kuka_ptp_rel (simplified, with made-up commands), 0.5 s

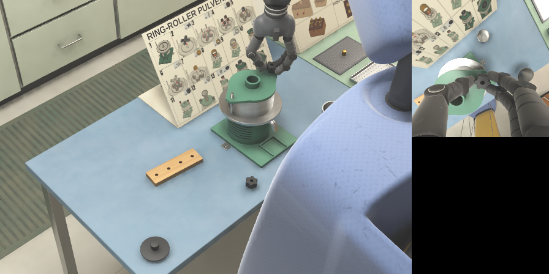R joints 105 52 -122 105 -70 3 -95, 730 -394 214, 1 -2 -100, -55 -84 1, 22, tips 0 -22 177, 15 23 178, -15 22 178. Torso joints 821. Base. Camera -312 582 1360, 57 -41 -71, -58 -82 1

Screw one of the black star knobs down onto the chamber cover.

PTP_REL {A1 -3.55, A2 0.67, A3 4.80, A4 -2.08, A5 -2.94, A6 0.48, A7 50.15}
GRIP(7.4)
SET_torso({t1 3.5})
